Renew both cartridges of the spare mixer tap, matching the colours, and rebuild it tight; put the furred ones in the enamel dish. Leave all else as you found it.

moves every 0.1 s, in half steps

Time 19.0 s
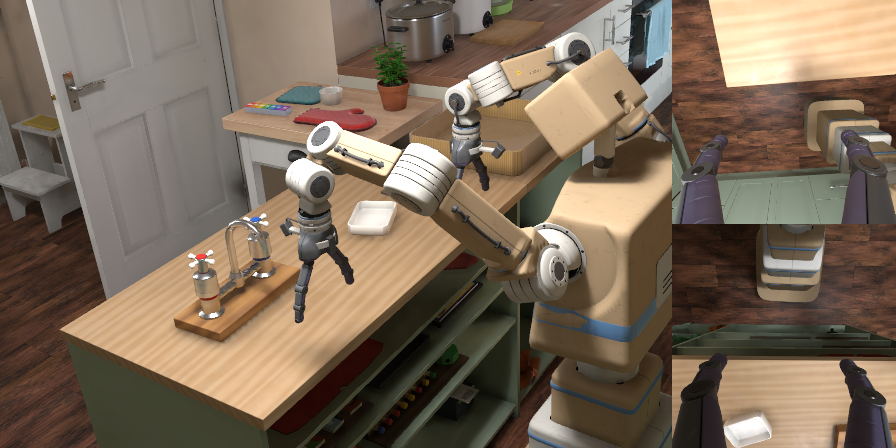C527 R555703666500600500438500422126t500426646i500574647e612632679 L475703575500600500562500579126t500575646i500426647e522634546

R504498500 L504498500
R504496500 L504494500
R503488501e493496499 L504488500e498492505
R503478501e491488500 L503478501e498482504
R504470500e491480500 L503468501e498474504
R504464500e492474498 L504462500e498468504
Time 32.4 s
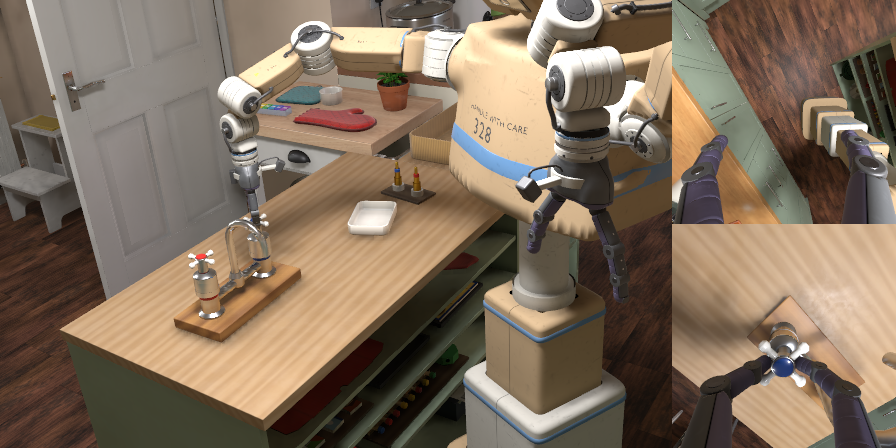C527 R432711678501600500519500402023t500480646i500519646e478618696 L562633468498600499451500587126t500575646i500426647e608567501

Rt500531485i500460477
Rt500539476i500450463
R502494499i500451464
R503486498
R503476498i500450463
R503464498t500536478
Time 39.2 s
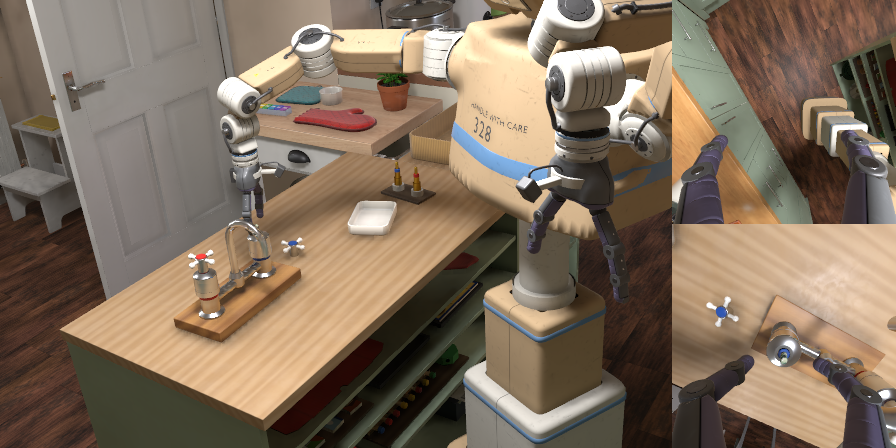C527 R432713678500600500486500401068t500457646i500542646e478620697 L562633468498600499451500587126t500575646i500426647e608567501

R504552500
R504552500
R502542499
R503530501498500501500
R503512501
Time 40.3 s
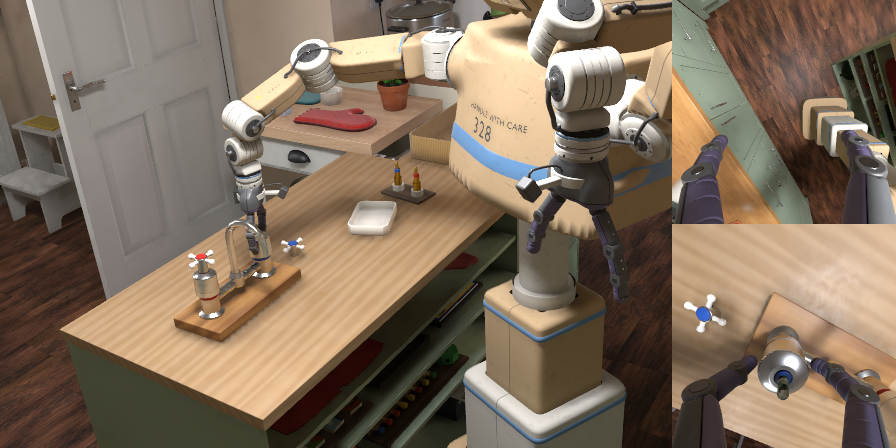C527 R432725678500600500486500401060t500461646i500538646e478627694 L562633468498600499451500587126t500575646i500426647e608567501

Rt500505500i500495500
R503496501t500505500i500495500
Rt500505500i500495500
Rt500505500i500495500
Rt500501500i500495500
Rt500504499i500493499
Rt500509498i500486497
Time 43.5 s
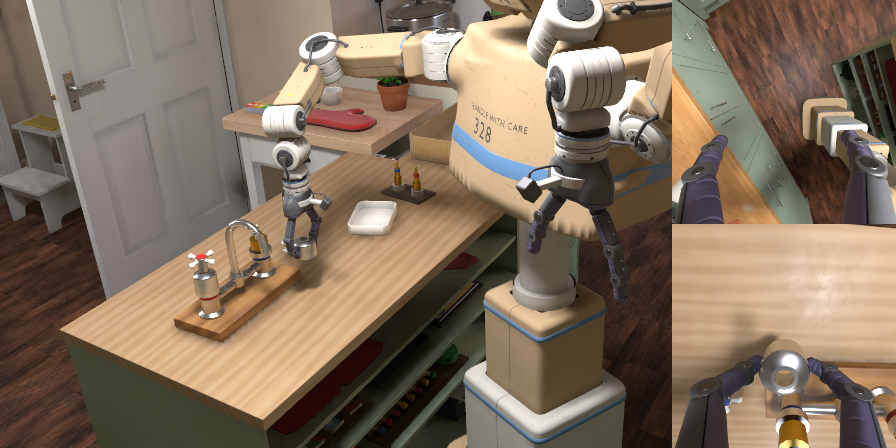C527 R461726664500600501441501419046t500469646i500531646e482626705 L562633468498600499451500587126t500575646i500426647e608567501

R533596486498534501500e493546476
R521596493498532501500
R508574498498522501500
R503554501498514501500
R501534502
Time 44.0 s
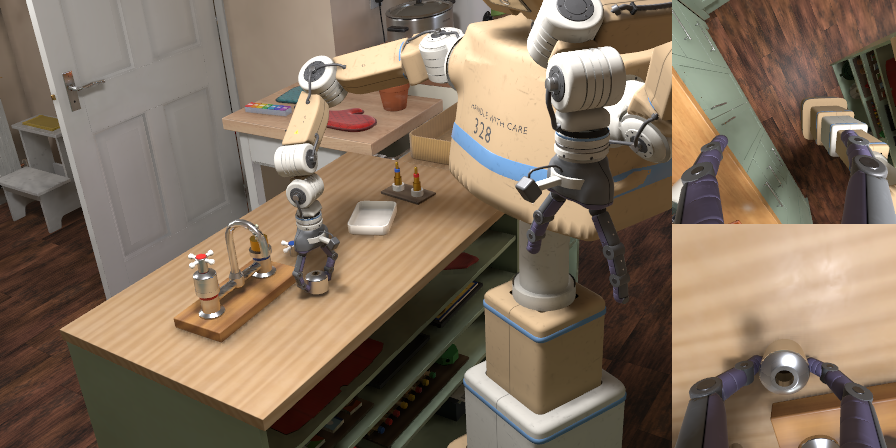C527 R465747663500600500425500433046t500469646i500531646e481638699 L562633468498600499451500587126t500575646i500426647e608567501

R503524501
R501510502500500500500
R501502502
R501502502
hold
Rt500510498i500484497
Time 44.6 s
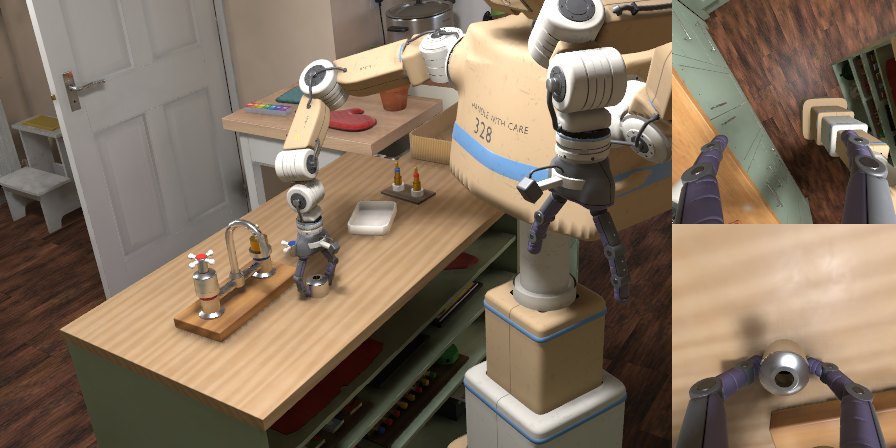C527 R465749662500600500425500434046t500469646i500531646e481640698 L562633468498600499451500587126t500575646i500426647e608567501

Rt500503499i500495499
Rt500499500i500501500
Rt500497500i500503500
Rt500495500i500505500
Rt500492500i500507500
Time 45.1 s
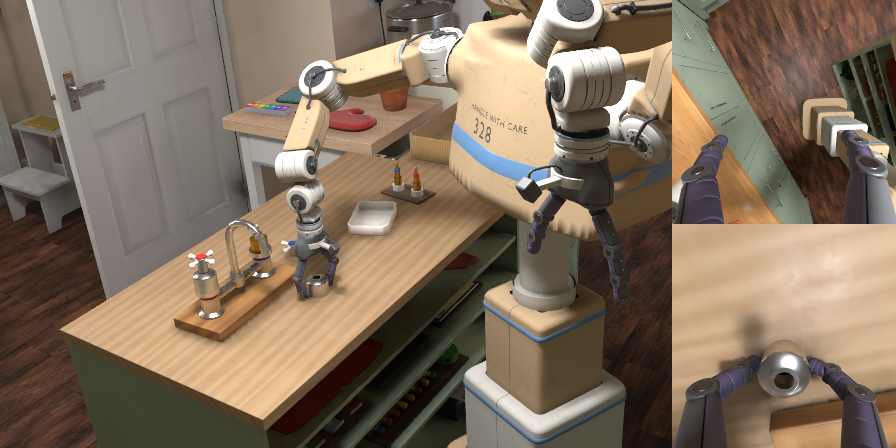C527 R465750663500600500425500434054t500464646i500535646e481640697 L562633468498600499451500587126t500575646i500426647e608567501

Rt500495500i500505500
hold
R503494501
R503484501
R500470500
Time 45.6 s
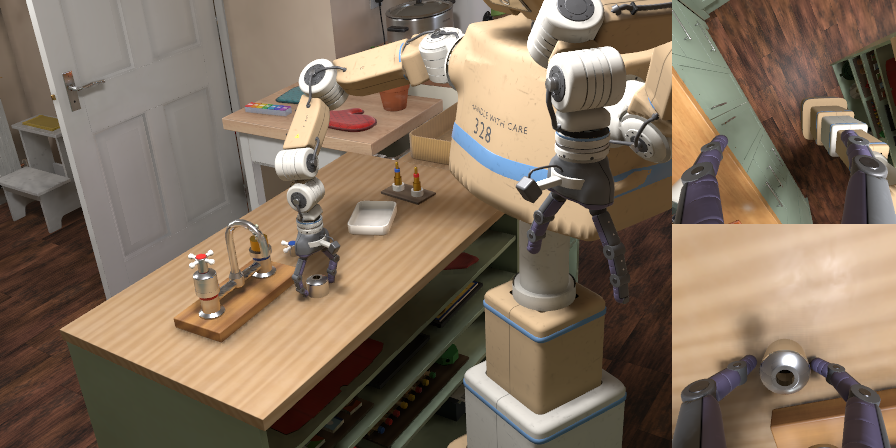C527 R465748663500600500425500434062t500460646i500539646e481640698 L562633468498600499451500587126t500575646i500426647e608567501

R500448500500504500500
R499428503500512500500
R489416509500524500500e502458520
R476414514500536500500e500454516
R457422522500542500500
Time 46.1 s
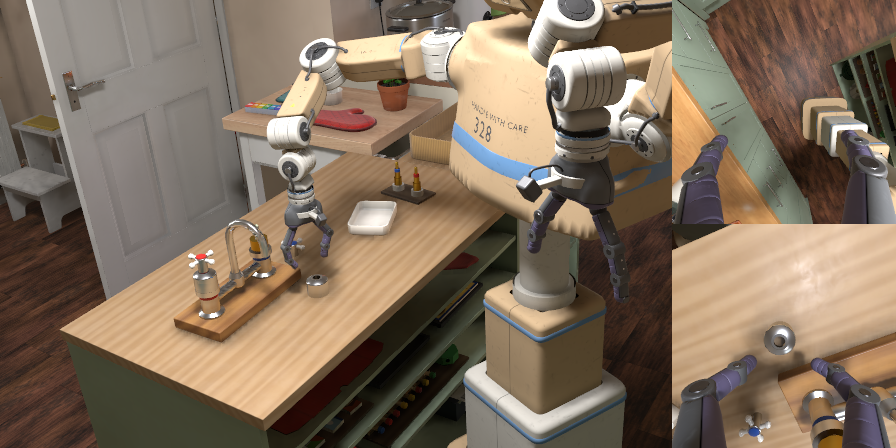C527 R461729665499600500413499450062t500460646i500539646e482630704 L562634468498600499451500587126t500575646i500426647e608567501

R443428530502544499500
R435432532502542499500
R432432534500544500500
R432432534500544500500e488468484
R435434532502542499500e483460470
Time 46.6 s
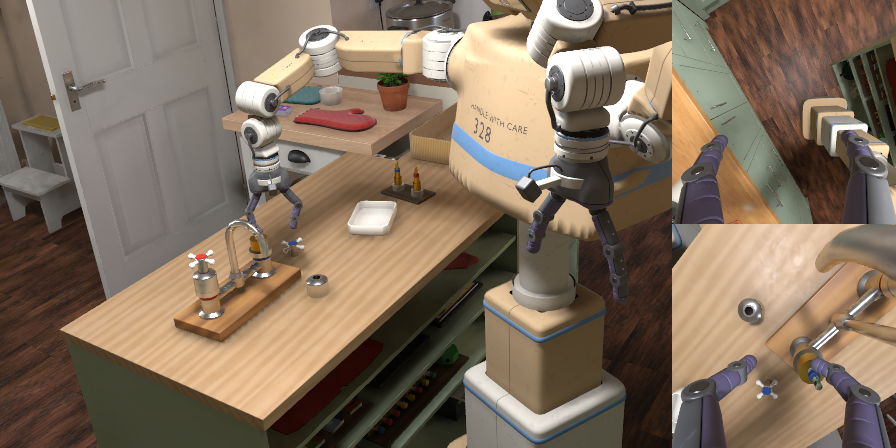C527 R443711673500600499401500488062t500460646i500539646e482622705 L562633468498600499451500587126t500575646i500426647e608567501

R439440530502542499500e482460464
R446456526501540502500
R464484518501532502500
R485510511501522502500
R499514503501512502500
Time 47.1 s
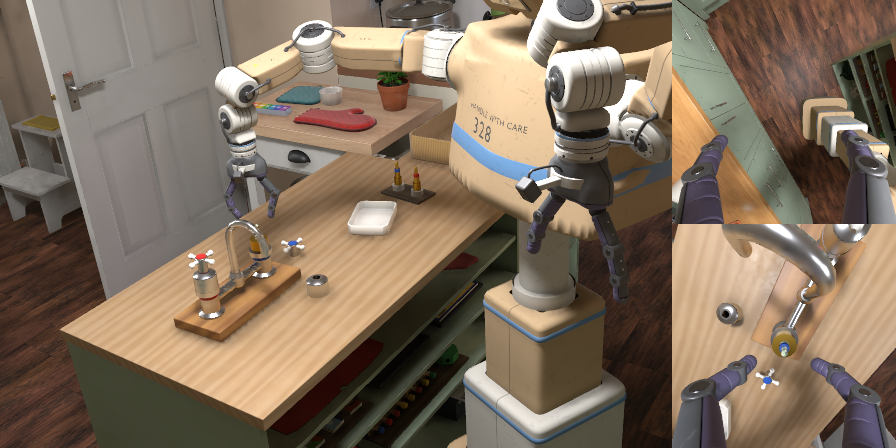C527 R432706678500600500401500517062t500460646i500539646e479618698 L562633468498600499451500587126t500575646i500426647e608567501

hold
hold
hold
R503508501t500503500i500496500
R503522501t500507499i500490499
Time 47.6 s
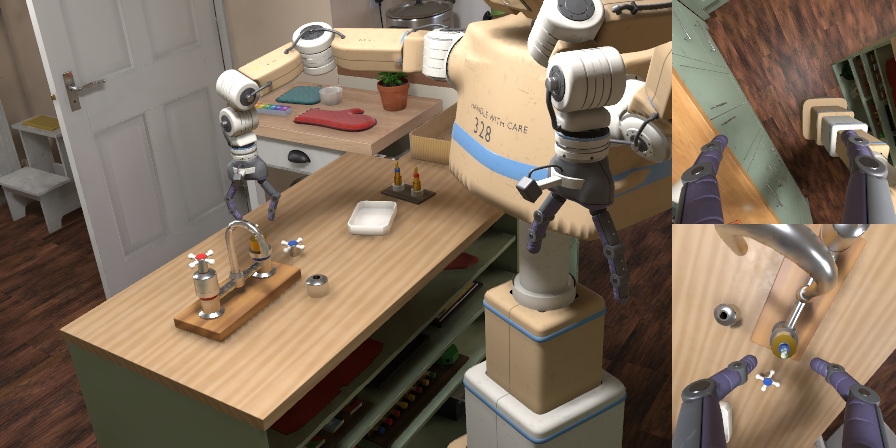C527 R432708678500600500402500518059t500462646i500537646e479619698 L562633468498600499451500587126t500575646i500426647e608567501

R503536501t500503500i500495500
R503546501t500499500i500501500
R504552500t500498501i500504501
R504552500
R503540501
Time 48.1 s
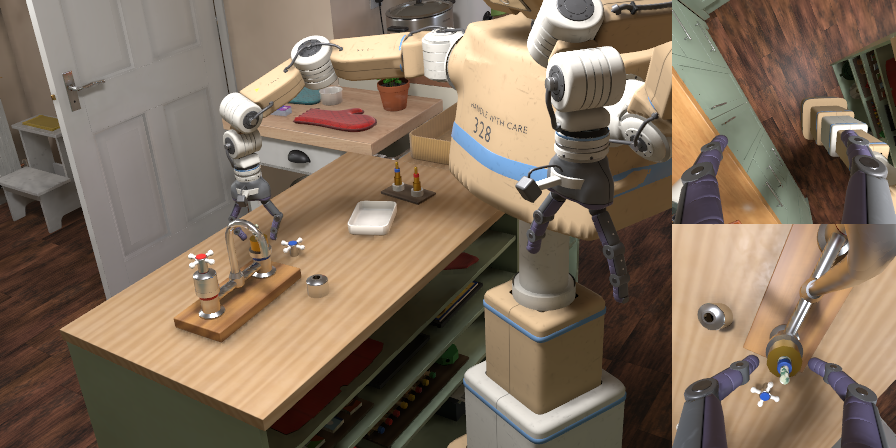C527 R432721678500600500402500518056t500463646i500536647e478626695 L562633468498600499451500587126t500575646i500426647e608567501

R503526501
R504512500
hold
hold
R503496501
Rt500506500i500495500
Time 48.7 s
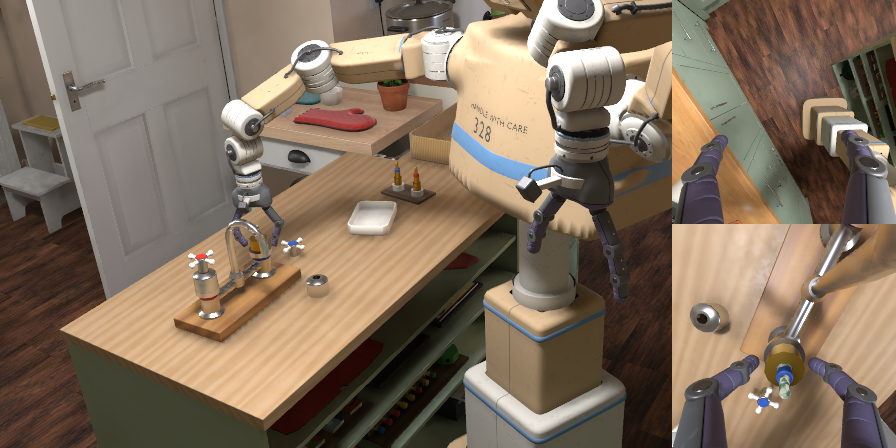C527 R432724678500600500402500518056t500463646i500536647e478628695 L562633468498600499451500587126t500575646i500426647e608567501

hold
Rt500506500i500495500
Rt500506500i500495500
Rt500506500i500494500
Rt500506500i500494500
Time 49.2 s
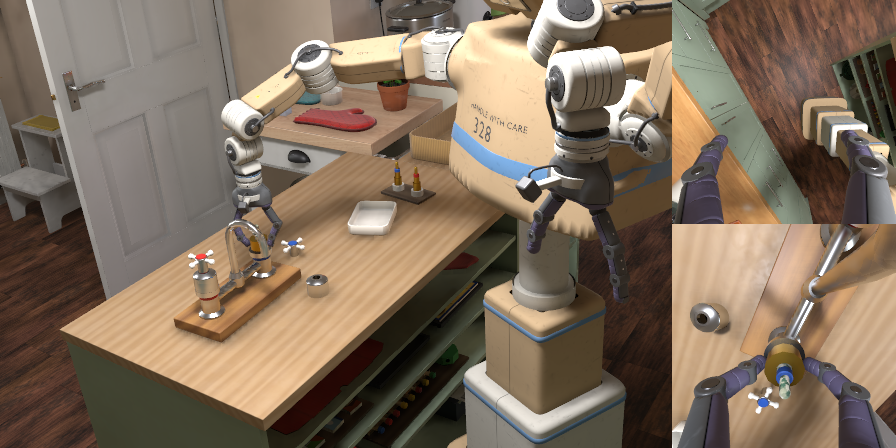C527 R432724678500600500402500518039t500473647i500529647e478628695 L562633468498600499451500587126t500575646i500426647e608567501

Rt500501500i500494500
Rt500516495i500478493
Rt500530486i500459479
Rt500541477i500447465
R503496501500494500500
R502494499500470500500
R502494499500442500500i500447466
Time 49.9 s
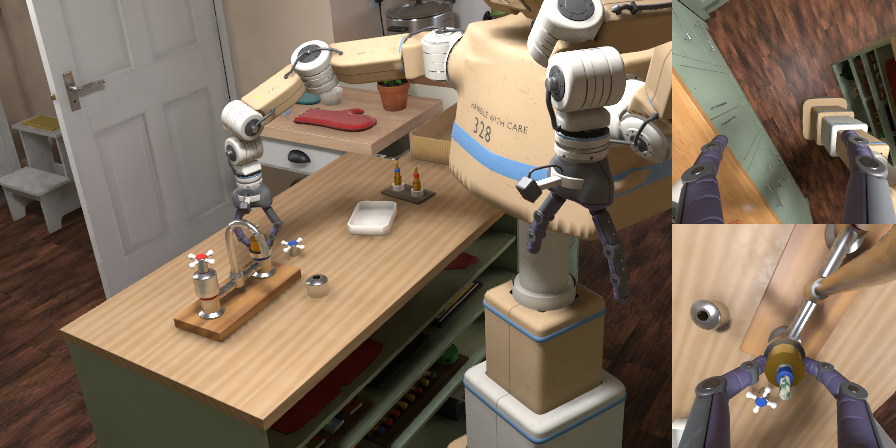C527 R433724678500600500400500510034t500475646i500526646e478628694 L562633468498600499451500587126t500575646i500426647e608567501

R502494499500414500500t500539479e495486487
R502494499500394500500
R502494499500384500500
R502494499500386500500e500498491
R502494499500386500500e498504492
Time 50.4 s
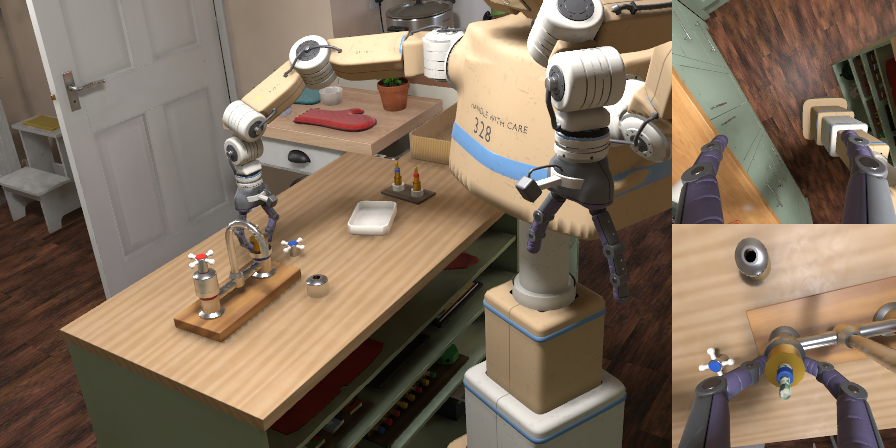C527 R433724678500600500432500426034t500475646i500526646e477625693 L562633468498600499451500587126t500575646i500426647e608567501

R502494499500386500500e498504492
R501494497500384500500
R502494496500386500500e501506493
R502494496501388502500
R502494496500384500500
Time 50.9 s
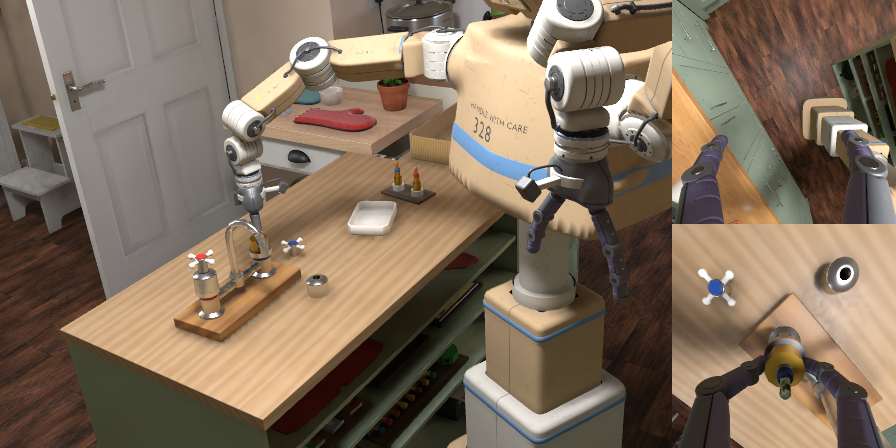C527 R432724679500600500530500405034t500475646i500526646e477626694 L561633468498600499451500587126t500575646i500426647e608567501

R502494496500386500500e500500491
R502494496500384500500
R505494497500386500500e500506496
R505494497500386500500
R505494497500386500500e499502494
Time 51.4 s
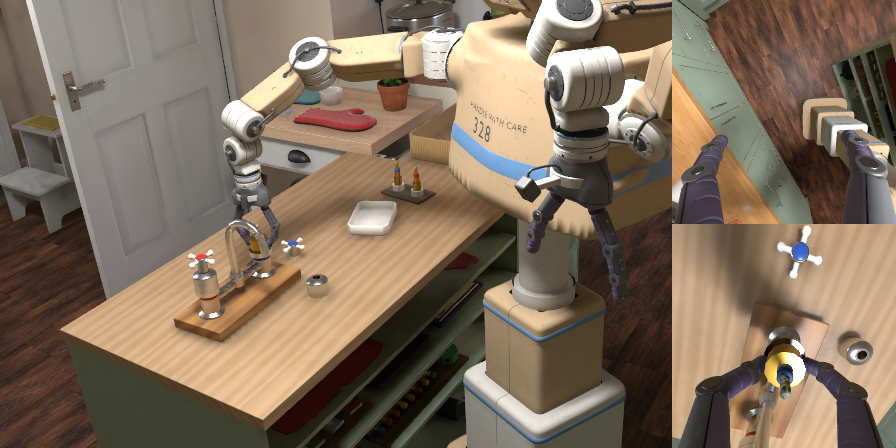C527 R432724678500600500597500477034t500475646i500526646e477625693 L561633468498600499451500587126t500575646i500426647e608567501

R505494497500384500500
R505494497498384501500e498502497
R505494497498384501500
R506494499500386500500e497506495
R506494499500386500500
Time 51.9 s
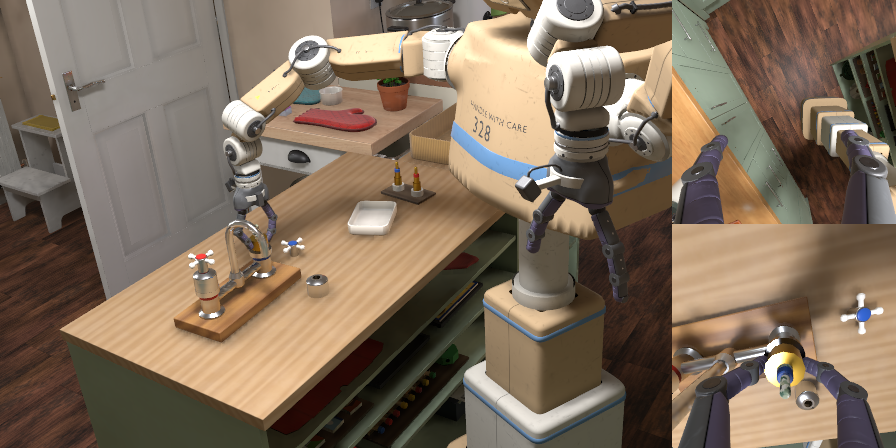C527 R432724678500600500568500574034t500475646i500526646e477625693 L561633468498600499451500587126t500575646i500426647e608567501

R506494499500386500500e497504495
R504494500500386500500
R504494500498404501500
R504494500498424501500
R504494500500456500500
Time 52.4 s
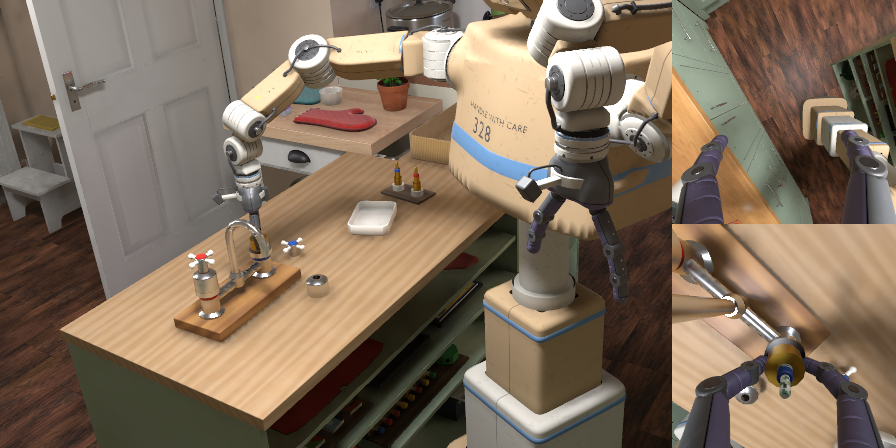C527 R432724678500600500483500599034t500475646i500526646e477624693 L562633468498600499451500587126t500575646i500426647e608567501

R504494500500484500500
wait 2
Rt500531486i500456477
Rt500511497i500483496
Rt500499500i500501500
Rt500497500i500503500
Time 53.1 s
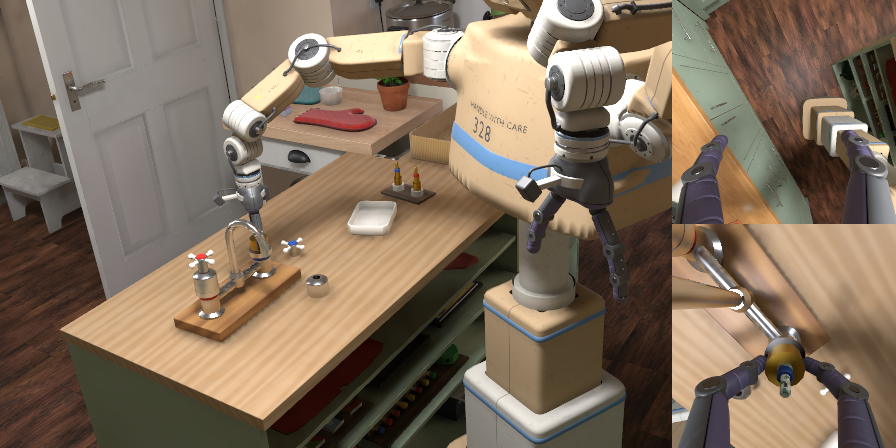C527 R432724678500600500476500597039t500473646i500529647e477624693 L562633468498600499451500587126t500575646i500426647e608567501

Rt500496500i500504500
Rt500494500i500504500
hold
R503498501t500498500i500501500
R503498501500504500500
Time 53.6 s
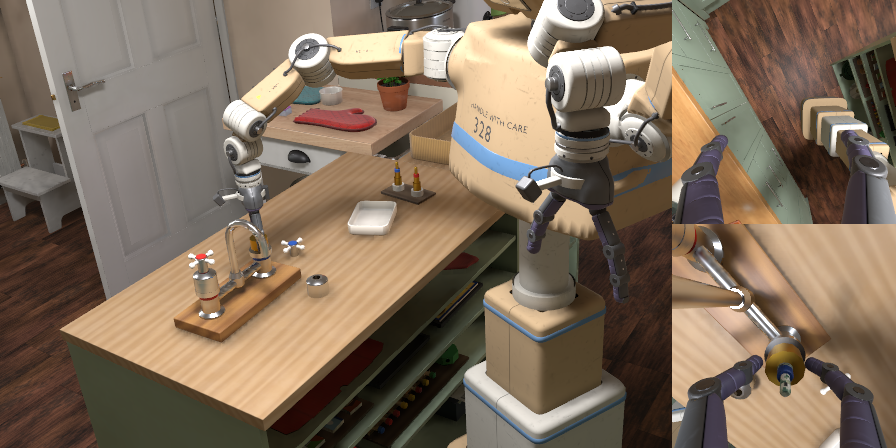C527 R432724678500600500477500597048t500468646i500532647e477624693 L562633468498600499451500587126t500575646i500426647e608567501

R503496501500528500500
R503496501500558500500
R504498500500586500500
R504498500500606500500
R503496501501614502500
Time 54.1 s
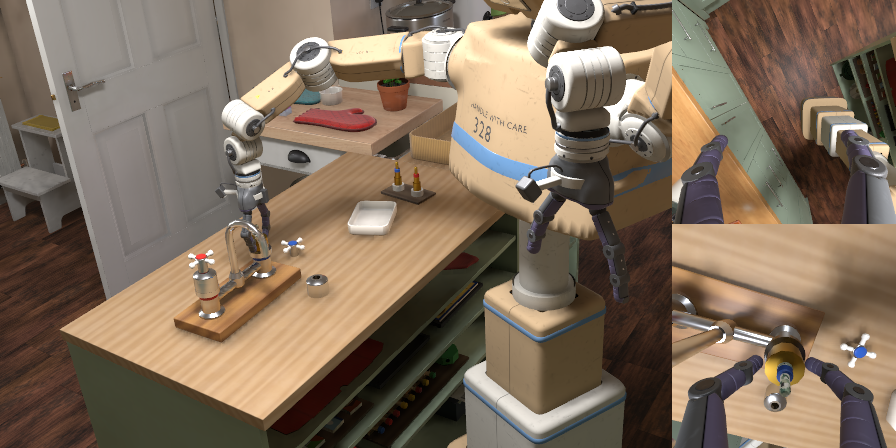C527 R432724678500600500544500590048t500468646i500532647e477626694 L562633468498600499451500587126t500575646i500426647e608567501

R503496501500614500500
R504498500500612500500
R504498500500614500500
R503496501500616500500
R503496501500614500500
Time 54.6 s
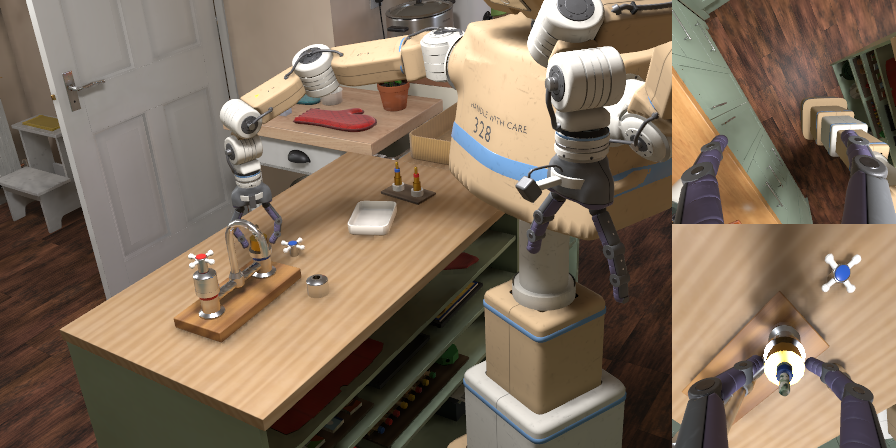C527 R432724678500600500600500507048t500468646i500532647e478630695 L562633468498600499451500587126t500575646i500426647e608567501

R504496500500616500500
R504498500500614500500
R504498500500612500500
R503496498500614500500
R504496500500614500500
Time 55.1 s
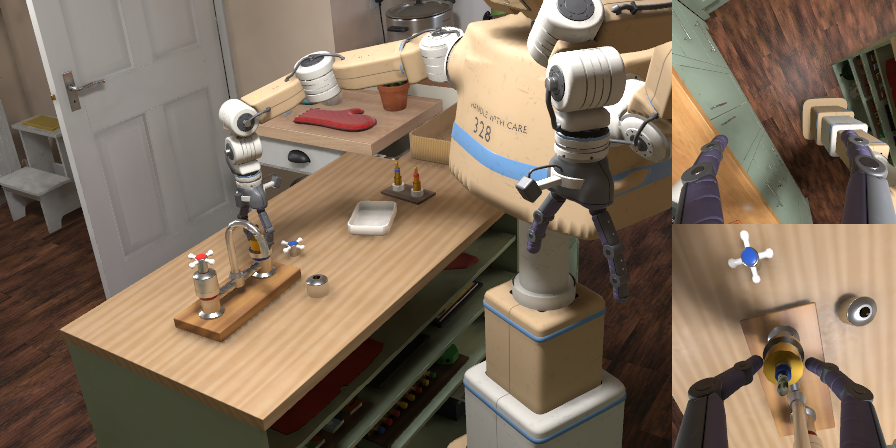C527 R432724678500600500557500418048t500468646i500532647e479634695 L562633468498600499451500587126t500575646i500426647e608567501

R503496501500616500500e497502490
R503496501500616500500
R504496500500614500500e498498492
R504498500500616500500
R503496501498614501500e498496497
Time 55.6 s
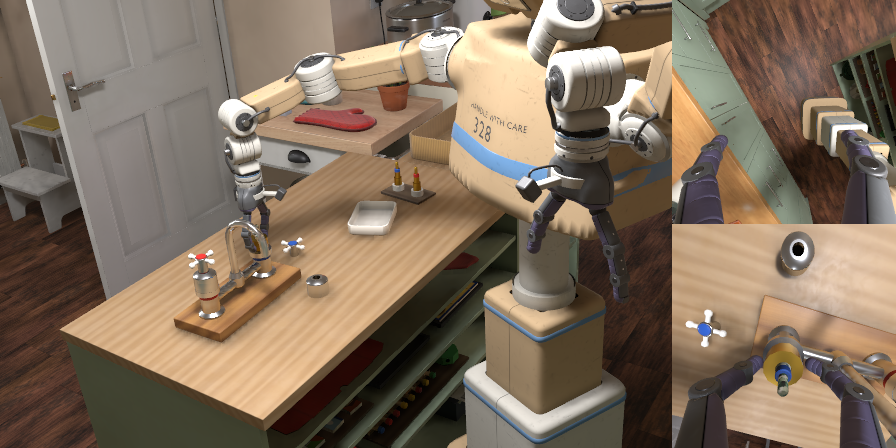C527 R432724678500600500457500410048t500468646i500532647e479634695 L562633468498600499451500587126t500575646i500426647e608567501

R504498500498616501500
R504496500500616500500e499498494
R504498500500616500500
R502496499500610500500
R504496502500596500500
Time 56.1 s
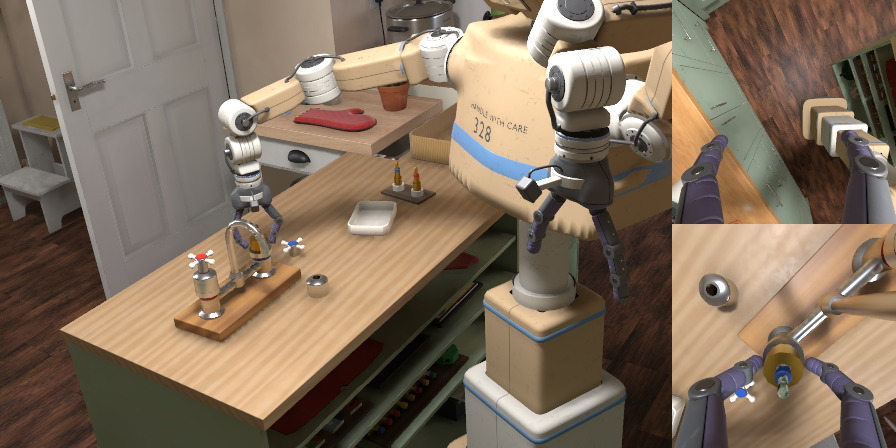C527 R432724678500600500400500491048t500468646i500532647e479635695 L562633468498600499451500587126t500575646i500426647e608567501

R505496502500576500500
R504496500500544500500
hold
hold
hold
Rt500505500i500494500
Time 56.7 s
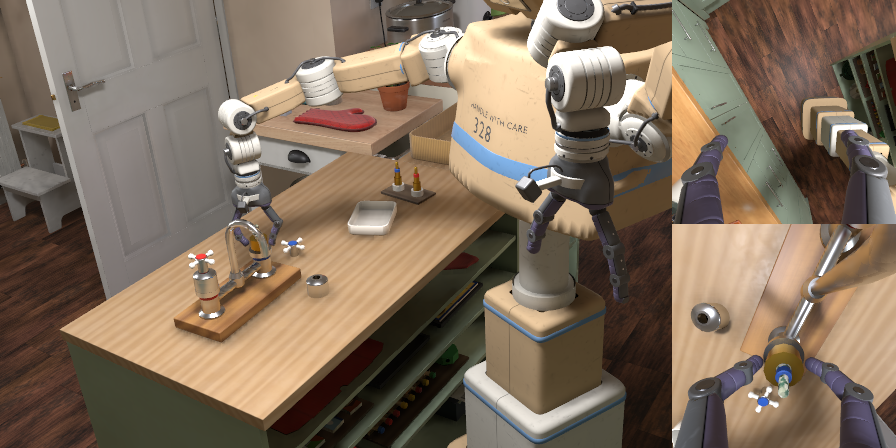C527 R432724678500600500402500518048t500468646i500532647e479636694 L562633468498600499451500587126t500575646i500426647e608567501

hold
Rt500505500
Rt500501500i500499500
Rt500515495i500477492
Rt500530488i500458479
Rt500539479i500447465
Rt500538480i500448467
R504496502501486502500t500538480i500448467
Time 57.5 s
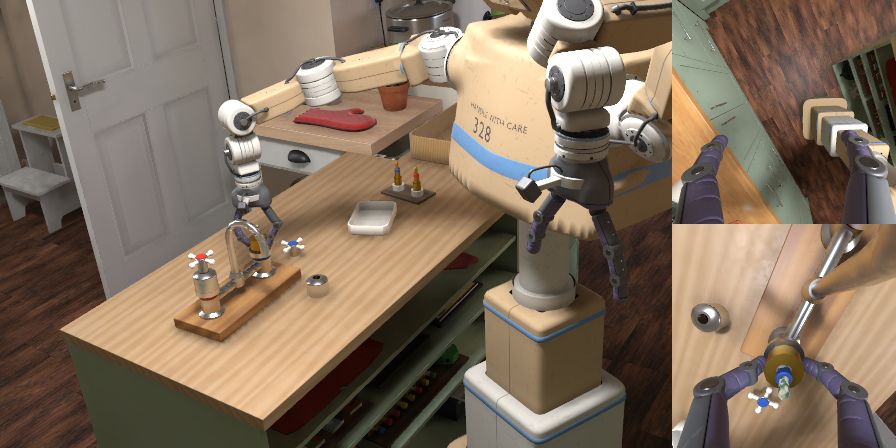C527 R432724678500600500401500516035t500474645i500526646e479636694 L562633468498600499451500587126t500575646i500426647e608567501

R504494502501458502500
R504494502500426500500
R502496503500402500500e493480492
R502494503500390500500
R501494502500384500500
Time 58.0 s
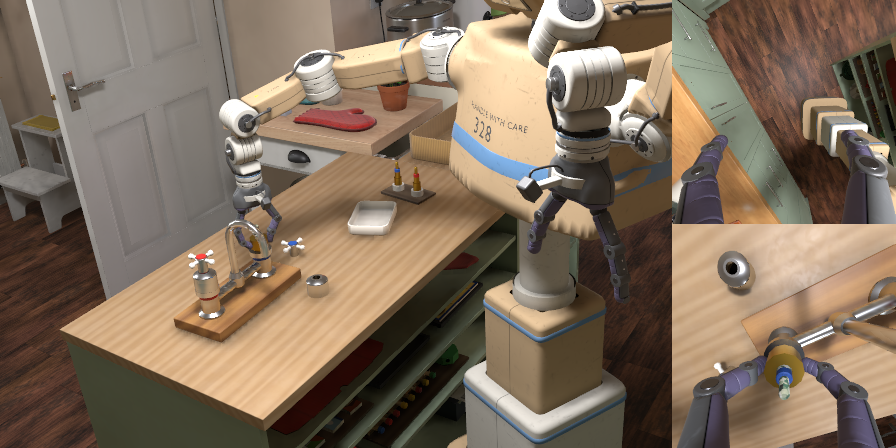C527 R433724678500600500418500442035t500474645i500526646e479633695 L562633468498600499451500587126t500575646i500426647e608567501

R501494502500384500500
R501494502500384500500
R500494500501382502500
R500494500501384502500e496484493
R500494500498384501500
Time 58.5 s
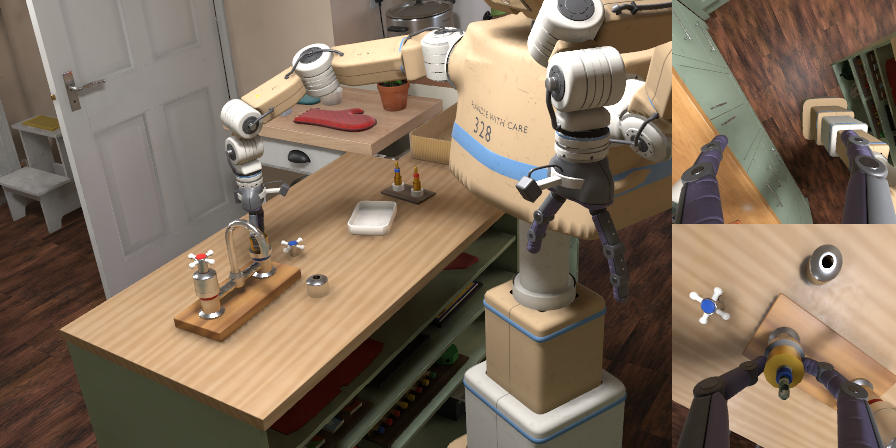C527 R433724678500600500508500400035t500474645i500526646e478630695 L562633468498600499451500587126t500575646i500426647e608567501

R499494498500382500500
R499494498500382500500
R500494496500384500500
R500494496498384501500
R502494495499384503500
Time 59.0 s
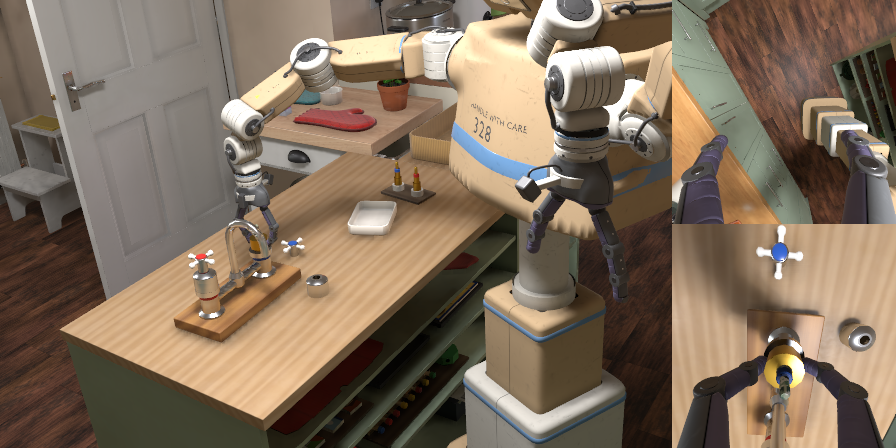C527 R432724679501600500591499457035t500475645i500526646e477627694 L561633468498600499451500587126t500575646i500426647e608567501

R502494495499384503500
R502494495500382500500e499500489
R503494494500382500500
R504494495500384500500e501498493
R506494494498382501500
